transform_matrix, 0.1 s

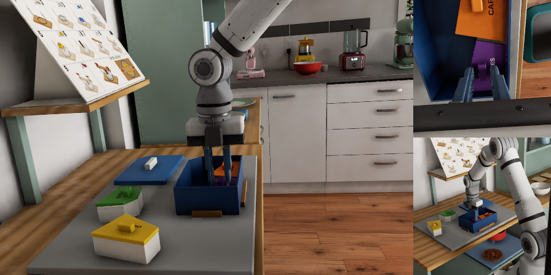R 554 -167 83, 0 -1 -100, -99 11 0, 23. Camera 536 536 366, 5 -96 -27, -100 -3 -8
matrix: -0.111 -0.994 -0.002 0.554 -0.994 0.111 -0.006 -0.167 0.006 0.002 -1.000 0.083; gripper: 0.023

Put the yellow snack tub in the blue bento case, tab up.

matrix: -0.053 -0.999 0.001 0.561 -0.999 0.053 -0.003 -0.159 0.003 -0.001 -1.000 0.114
